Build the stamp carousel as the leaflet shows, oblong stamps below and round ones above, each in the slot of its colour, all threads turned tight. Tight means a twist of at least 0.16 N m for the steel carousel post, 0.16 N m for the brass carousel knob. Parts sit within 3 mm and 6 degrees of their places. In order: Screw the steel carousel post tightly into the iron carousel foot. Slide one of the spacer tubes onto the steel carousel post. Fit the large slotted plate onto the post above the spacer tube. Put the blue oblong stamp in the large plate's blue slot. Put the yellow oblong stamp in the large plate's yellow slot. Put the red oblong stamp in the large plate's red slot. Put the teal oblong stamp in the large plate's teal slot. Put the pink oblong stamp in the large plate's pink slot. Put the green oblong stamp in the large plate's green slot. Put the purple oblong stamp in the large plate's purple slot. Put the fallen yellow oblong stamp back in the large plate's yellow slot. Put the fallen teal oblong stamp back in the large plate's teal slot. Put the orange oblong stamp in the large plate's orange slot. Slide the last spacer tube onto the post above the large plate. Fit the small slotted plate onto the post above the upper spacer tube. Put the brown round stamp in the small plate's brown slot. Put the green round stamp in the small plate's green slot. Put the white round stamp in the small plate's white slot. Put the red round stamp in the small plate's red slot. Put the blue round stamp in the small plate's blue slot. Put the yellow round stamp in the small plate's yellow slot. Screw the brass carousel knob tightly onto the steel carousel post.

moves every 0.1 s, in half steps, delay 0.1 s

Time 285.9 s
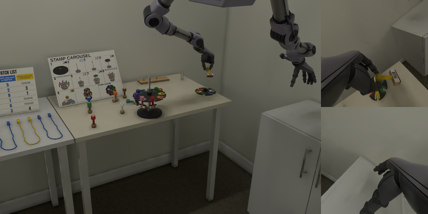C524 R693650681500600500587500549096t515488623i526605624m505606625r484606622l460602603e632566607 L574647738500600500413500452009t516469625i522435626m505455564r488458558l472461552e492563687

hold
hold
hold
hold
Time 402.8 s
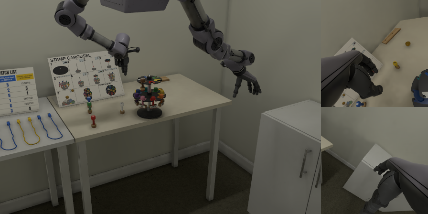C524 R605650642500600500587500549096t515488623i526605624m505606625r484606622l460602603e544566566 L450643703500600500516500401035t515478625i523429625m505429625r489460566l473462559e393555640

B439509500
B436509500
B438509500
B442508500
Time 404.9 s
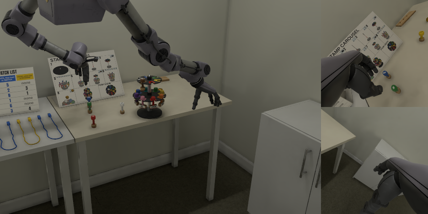C524 R555659623500600500587500549096t515488623i526605624m505606625r484606622l460602603e496572548 L401652684500600500516500401035t515478625i523429625m505429625r489460566l473462559e344562621

R500542500e500542500 L500544500e500544500
R498542501e500542500 L500542500e500542500
R500540500e500542500 L499540498e500540500
R501540502e500542500 L500540500e498540501
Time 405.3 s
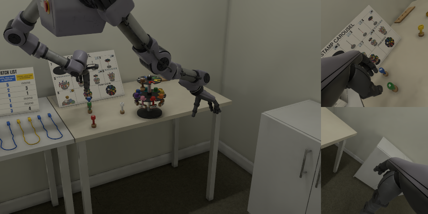C524 R555669623500600500587500548096t515488623i526605624m505606625r484606622l460602603e497580548 L401661684500600500516500401035t515478625i523429625m505429625r489460566l473462559e344572620

R500538500e493548497 L500536500e498538504
R500528500e484552494 L500528500e494528509
Re488532496
hold
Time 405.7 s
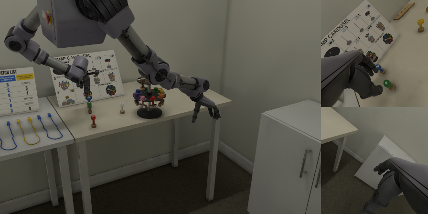C524 R555676623500600500587500548096t515488623i526605624m505606625r484606622l460602603e495590548 L401668684500600500516500401035t515478625i523429625m505429625r489460566l473462559e344580621

hold
hold
R499502498
L500504500
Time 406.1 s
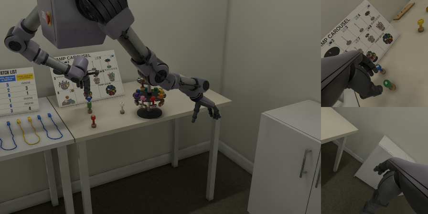C524 R555675623500600500587500548096t515488623i526605624m505606625r484606622l460602603e495591547 L401668684500600500516500401035t515478625i523429625m505429625r489460566l473462559e343580622

L506522501
L510542501
L512550500
L509548499
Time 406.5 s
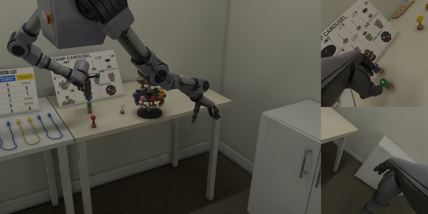C524 R555675623500600500587500548096t515488623i526605624m505606625r484606622l460602603e495591547 L402674684500600500516500401035t515478625i523429625m505429625r489460566l473462559e347584619

L506540498
L504532500
L501518502
L498506501
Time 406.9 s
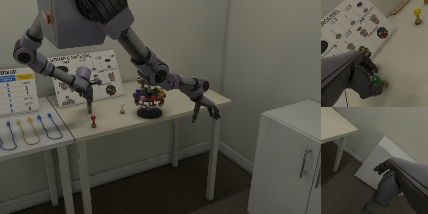C524 R555676623500600500587500548096t515488623i526605624m505606625r484606622l460602603e495591547 L403682684500600500516500401035t515478625i523429625m505429625r489460566l473462559e353591614

hold
Lt500498500i500502500m500501500
Lt500494500i500505500m500504500
hold
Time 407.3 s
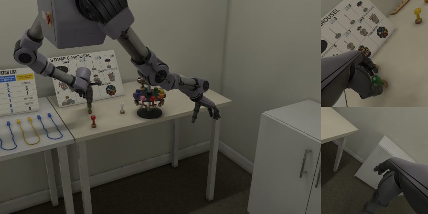C524 R555676623500600500587500548096t515488623i526605624m505606625r484606622l460602603e495591547 L403682684500600500516500401033t515477625i523429625m505429625r489460566l473462559e353592614

Lt500495500i500505500m500504500
Lt500495500i500505500m500504500
Lt500496500i500505500m500504500
Lt500496500i499505500m500504500
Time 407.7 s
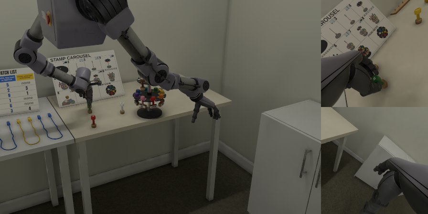C524 R555676623500600500587500548096t515488623i526605624m505606625r484606622l460602603e495591547 L403682684500600500516500401021t515471625i522436626m505434625r489460566l473462559e353592614

Lt500501500i500501500m500505500
Lt500495498i500502499m500501499
Lt501490497i500504498m500502498r500499498l500500498
Lt501487497r500500497
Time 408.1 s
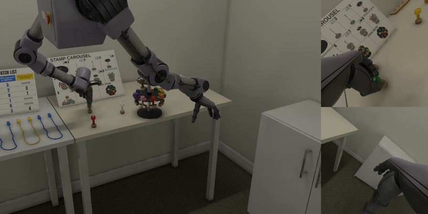C524 R555676623500600500587500548096t515488623i526605624m505606625r484606622l460602603e495591547 L403682684500600500516500401019t515471624i522437625m505436625r489460566l473462559e353592614

Lt501491498m500503499l500500497
Lr500500497
Lt501493498i500505499m500504499r500500497l500500498
Ll500500498
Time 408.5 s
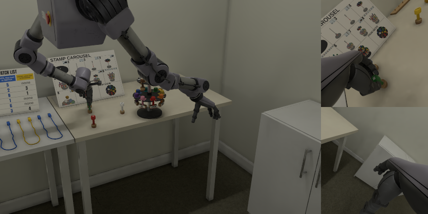C524 R555676623500600500587500548096t515488623i526605624m505606625r484606622l460602603e495591547 L403682684500600500516500401017t515468624i522437625m505435625r489460562l473462556e353592614

L500496500r500500497l500500498
L500474500t501494498l500499498
L507452503500502500500i500504499m500503499r500499498l500499498
L534440516498506501500t501494499
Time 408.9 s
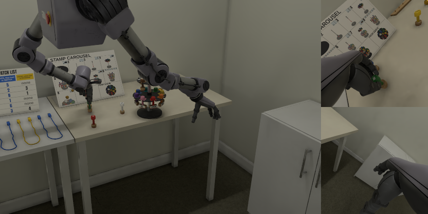C524 R555676623500600500587500548096t515488623i526605624m505606625r484606622l460602603e495591547 L403680684501600500516500401018t515469624i522437625m505436625r489460559l473462554e352591615

L566438529498510501500i500503499m500502499r500499499l500499499
L588438537500514500500r500499499
L591442539500516500500r500499500
L591444539500516500500
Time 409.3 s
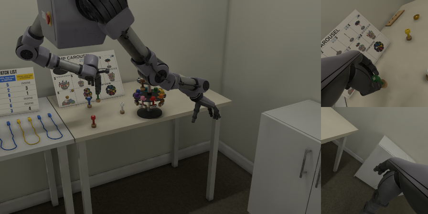C524 R555675623500600500587500548096t515488623i526605624m505606625r484606622l460602603e495591547 L418666690500600500508500400018t515469624i522437625m505435625r488459558l472461552e353589622

L591444539500514500500
L590446537501514502500t500495498l500500501
L592446536500514500500
L596450536500514500500
